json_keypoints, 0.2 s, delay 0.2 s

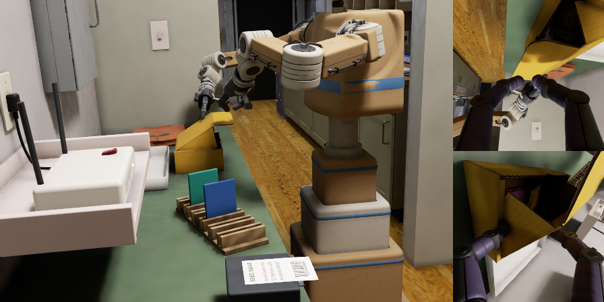R 476 -91 112, 18 80 -58, -16 60 78, 54, tips 0 -34 145, 0 36 147. L 381 78 191, 19 -72 -67, 95 30 -6, 10, tips 0 13 146, 0 -14 146. Base. Camera 492 1618 484, -5 -96 -27, -100 7 -6
{"right": {"points": [454.4, -186.9, 181.7, 482.2, -113.7, 83.5, 470.7, -69.2, 141.2], "thumb": [0.0, -34.2, 144.9], "index": [0.0, 36.1, 146.7]}, "left": {"points": [358.8, 164.7, 271.5, 395.4, 82.6, 190.7, 367.2, 73.7, 192.3], "thumb": [0.0, 12.6, 145.7], "index": [0.0, -13.6, 146.1]}, "base": [0.0, 0.0, 0.000]}

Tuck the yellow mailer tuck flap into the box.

{"right": {"points": [454.2, -187.9, 173.7, 482.6, -120.6, 67.8, 468.7, -64.3, 140.6], "thumb": [0.0, -54.1, 145.8], "index": [0.0, 35.1, 145.7]}, "left": {"points": [328.2, 63.2, 266.8, 380.2, -11.0, 187.6, 361.8, -13.1, 180.0], "thumb": [0.0, 6.0, 145.7], "index": [0.0, -8.6, 146.1]}}
